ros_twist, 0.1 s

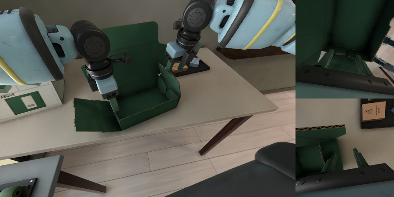R 587 -246 121, 22 4 -97, 18 -98 0, 52. L 532 19 80, 2 -1 -100, -98 -18 -1, 69. Base. Head -17 48. Camera 233 -23 394, 64 -20 -74, -29 -96 0

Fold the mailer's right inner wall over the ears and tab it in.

right_twist: {linear: {x: -0.027, y: 0.108, z: -0.090}, angular: {x: 0.06, y: -0.52, z: -0.02}}
right_gripper: {position: 0.052}
left_twist: {linear: {x: 0.000, y: 0.000, z: 0.000}, angular: {x: 0.00, y: 0.00, z: 0.00}}
left_gripper: {position: 0.070}
cmd_vel: {linear: {x: 0.000, y: 0.000}, angular: {z: 0.00}}
head: {pan: 0.00, tilt: 0.00}
